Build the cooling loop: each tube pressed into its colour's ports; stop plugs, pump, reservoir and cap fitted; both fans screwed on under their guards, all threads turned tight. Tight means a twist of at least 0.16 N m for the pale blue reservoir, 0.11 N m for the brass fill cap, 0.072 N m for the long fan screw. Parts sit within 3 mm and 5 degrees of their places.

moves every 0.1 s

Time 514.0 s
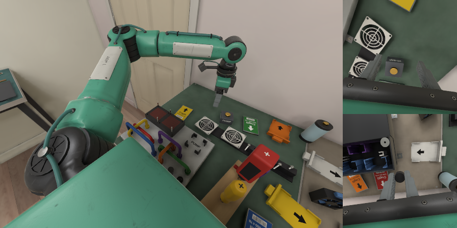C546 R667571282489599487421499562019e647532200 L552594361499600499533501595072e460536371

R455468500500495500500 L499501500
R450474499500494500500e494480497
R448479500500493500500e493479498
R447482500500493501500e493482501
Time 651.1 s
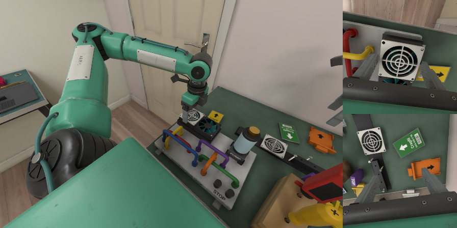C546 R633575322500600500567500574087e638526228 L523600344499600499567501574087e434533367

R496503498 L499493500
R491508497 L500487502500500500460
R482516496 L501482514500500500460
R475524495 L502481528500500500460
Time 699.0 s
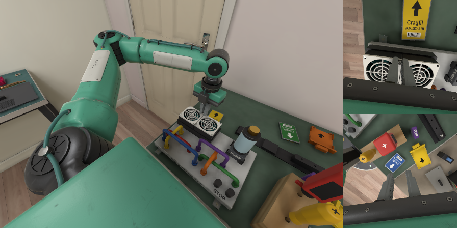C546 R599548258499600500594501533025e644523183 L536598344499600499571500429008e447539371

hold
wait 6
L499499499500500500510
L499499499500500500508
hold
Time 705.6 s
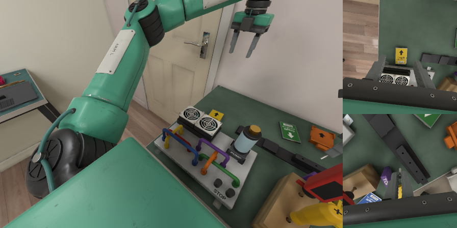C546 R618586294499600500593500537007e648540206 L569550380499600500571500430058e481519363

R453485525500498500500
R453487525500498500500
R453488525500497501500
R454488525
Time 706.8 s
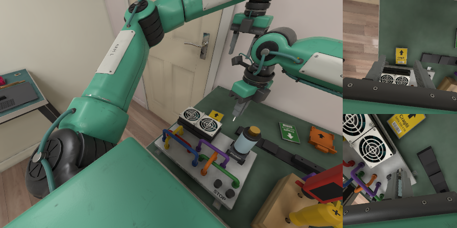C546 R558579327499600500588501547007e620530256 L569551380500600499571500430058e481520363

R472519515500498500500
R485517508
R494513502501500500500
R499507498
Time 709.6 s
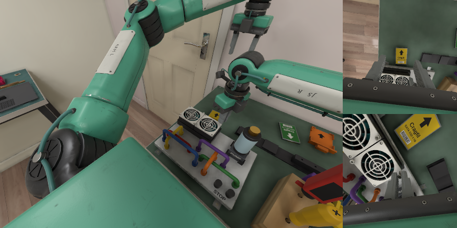C546 R551593331499600500588501548007e615537263 L569551380500600499571500430058e481520363

R500504499
R500505499
R500505498
R500504498
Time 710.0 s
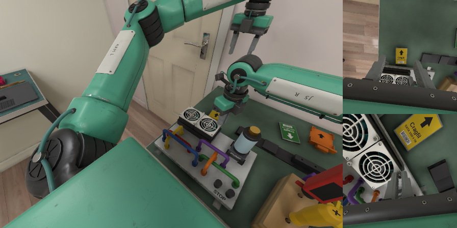C546 R551595331499600500588501548007e615538263 L569551380500600499571500430058e481520363

R501502499
R500502499
R500502499
R500503499
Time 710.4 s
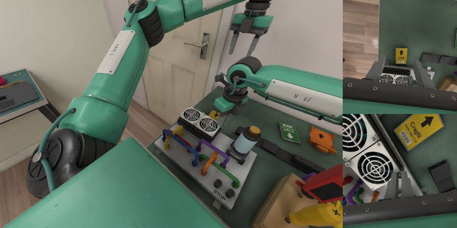C546 R551596331499600500588501548007e615539263 L569551380500600499571500430058e481520363

R500499499
hold
hold
hold
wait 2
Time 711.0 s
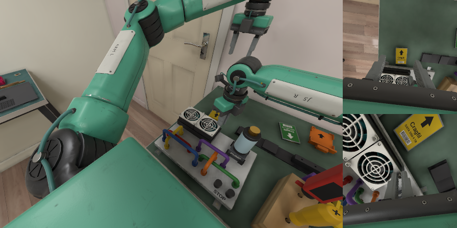C546 R551596331499600500588501548007e615539263 L569551380500600499571500430058e481520363

R500499499500523500500
R500499499500546500500
R500500499500555500500
R500500499500552500500
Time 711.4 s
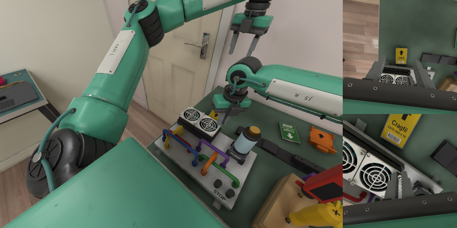C546 R551596331499600500600501497007e615537263 L569551380500600499571500430058e481520363

R500498499500533500500
R500497498500513500500
hold
hold
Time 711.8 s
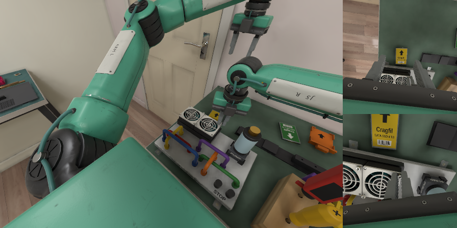C546 R551596331499600500595501467007e615535262 L569551380500600499571500430058e481520363

hold
R500499498
hold
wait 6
R500499499500500500510
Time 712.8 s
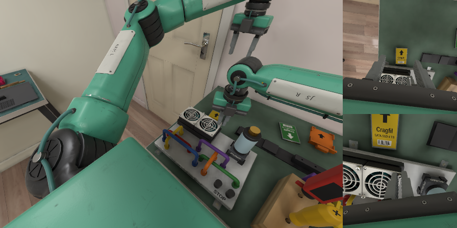C546 R551596331499600500595501468008e615535262 L569551380500600499571500430058e481520363

R500499499500500500508
hold
hold
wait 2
R501493498
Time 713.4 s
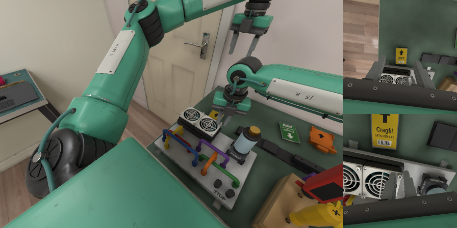C546 R551596331499600500595501468015e615536263 L569551380500600499571500430058e481520363

R504487497
R515486495
R527487492
R540489490
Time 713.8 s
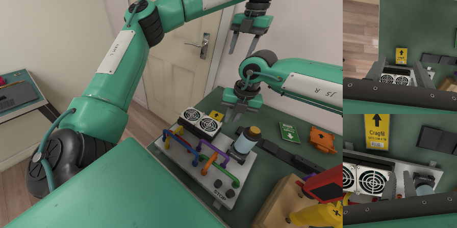C546 R559591329499600500595501468015e619533259 L569551380500600499571500430058e481520363

R548490488 L501499497
R552492486 L501499493
R552493486500500499500 L502499485
R552495487 L504500473500501500500
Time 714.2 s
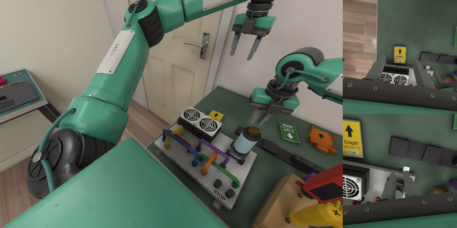C546 R578588325499600501595501468015e629533246 L569551377500600499571500430058e480520363

R552496487 L506500462500502500500
R553497486 L508501453500502500500e507497497
R553497487 L509501448500502500500e509494495
R552498487 L509501446e512495494
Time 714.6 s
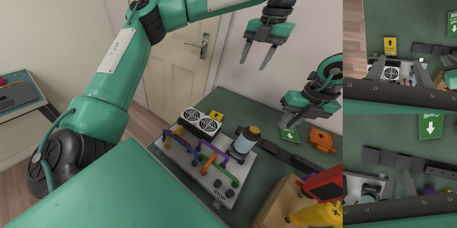C546 R603587319499600501595501468015e637535234 L573552356500600500569500428058e482518362

R551499487 L508502447499502500500e515496494
R552500487 L509502447e517496493
R552500487 L509501447500502500500e519495491
R552502487 L508502447500502500500e521495490
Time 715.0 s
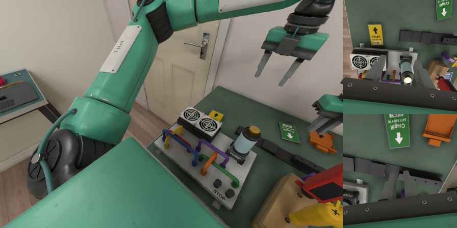C546 R626587314499600501595501468015e642537223 L577553334500600500567500426058e488515359

R550503487 L508502447499502500500e523494488
R544504489500500499500 L508502447499502500500e524494487
R536505491 L508502447e525495485
R524506494 L508502447500502500500e526494483
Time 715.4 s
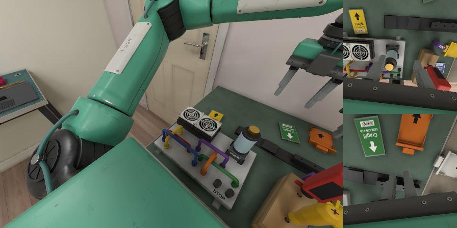C546 R644589310499600501595501468015e645539217 L581554312499600499566500425058e497512354

R513506496 L508502448500502500500e527495482
R504503499 L508502448499502500500e528495480
R500501500 L508503448499502500500e528495478
L508504448e528496477
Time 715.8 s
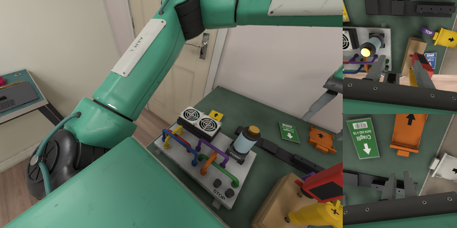C546 R646591310500600501595500468015e645541216 L586555289499600499563500423058e509509345

L507504449500502499500e527497476
L506506455e524499478
L505507464499501500500e520501481
L502508478499501500500
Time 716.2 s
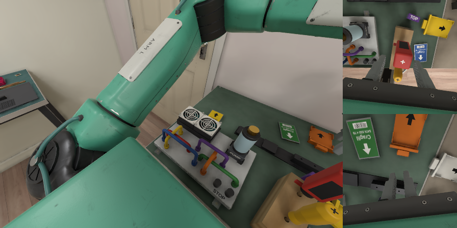C546 R646591310500600501595500468015e645541216 L588558273499600499562500421058e519508335

L500508490
L499505497
hold
hold
hold
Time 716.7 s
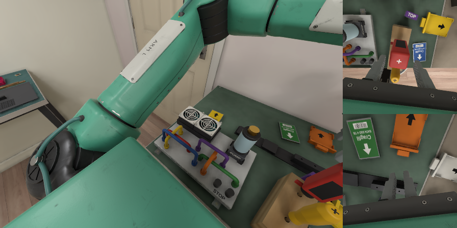C546 R646591310500600501595500468015e645540216 L589560270499600499561499421058e521508334

hold
hold
R497499501
L497499500
hold
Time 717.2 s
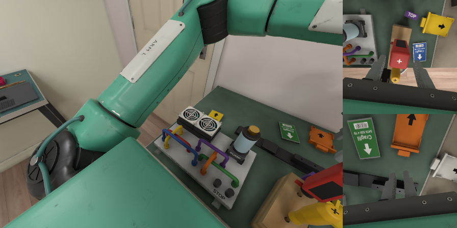C546 R646591310500600501595500468015e645540217 L589560270499600499561499421058e521508334

hold
L499499500
L499500500
L498505500
L498510499
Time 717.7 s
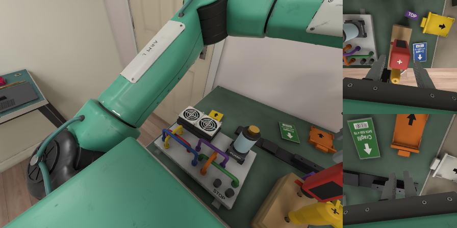C546 R646591310500600501595500468015e645541217 L588562270499600499561499421058e521509334

L498515499501500499500
L498518499
L497520499e503507503
L498520499e503507503
